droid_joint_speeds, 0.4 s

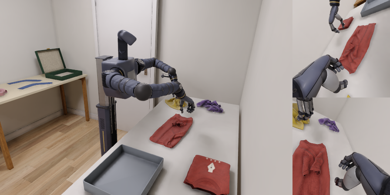R joints 91 32 -99 103 70 -49 34, 540 -13 173, 0 0 -100, 70 72 0, 34, tips 15 22 124, 21 71 125, 4 72 125, -13 72 122, -27 73 109. L joints 52 85 -61 131 82 -48 1, 407 266 163, 0 0 -100, -72 70 0, 34, tips 15 -23 124, 21 -71 125, 4 -71 126, -13 -72 122, -28 -74 109. Torso joints 706. Base. Camera 696 -1253 742, -32 88 -36, 94 35 2

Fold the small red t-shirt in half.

[-0.02, -0.06, 0.00, -0.04, -0.01, 0.01, 0.00, 0.64, 0.000, 0.000, 0.000, 0.000, 0.000, 0.000, 0.000, 0.000, 0.000, 0.000, 0.000, 0.000, 0.000, 0.000, 0.000, -0.01, -0.01, -0.01, -0.04, 0.07, 0.03, -0.13, 0.65, 0.000, 0.000, 0.000, 0.000, 0.000, 0.000, 0.000, 0.000, 0.000, 0.000, 0.000, 0.000, 0.000, 0.000, 0.000, 0.000, 0.000, 0.000, 0.000]
